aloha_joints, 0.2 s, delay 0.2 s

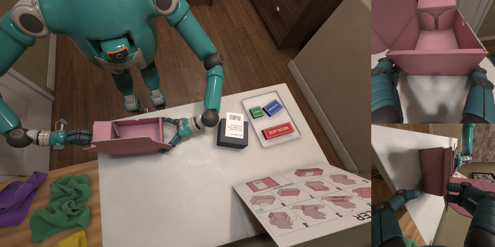R joints 39 71 -31 102 133 -50 -78, 462 -173 74, 12 90 -42, 5 42 91, 45, tips 0 -33 130, 12 30 128, -12 29 128. L joints 46 42 -20 85 108 -74 8, 497 106 30, -5 -90 -44, -99 11 -12, 126, tips 0 83 142, 12 -77 144, -12 -73 147. Torso joints 434. Base. Camera 736 159 751, -35 8 -93, 24 97 0
[0.800, 0.739, -0.348, 1.476, 1.876, -1.295, 0.139, 1.00, 0.000, 0.083, 0.142, 0.012, -0.077, 0.144, -0.012, -0.073, 0.147, 0.689, 1.234, -0.546, 1.786, 2.316, -0.876, -1.359, 0.36, 0.000, -0.033, 0.130, 0.012, 0.030, 0.128, -0.012, 0.029, 0.128, 0.434, 0.000, 0.000, 0.000]

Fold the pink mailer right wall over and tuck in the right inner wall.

[0.800, 0.731, -0.351, 1.499, 1.871, -1.278, 0.143, 0.97, 0.000, 0.033, 0.151, 0.012, -0.049, 0.151, -0.012, -0.040, 0.153, 0.892, 1.213, -0.734, 1.888, 2.140, -0.743, -1.103, 0.40, 0.000, -0.032, 0.130, 0.012, 0.035, 0.133, -0.012, 0.035, 0.132, 0.433, 0.000, 0.000, 0.000]
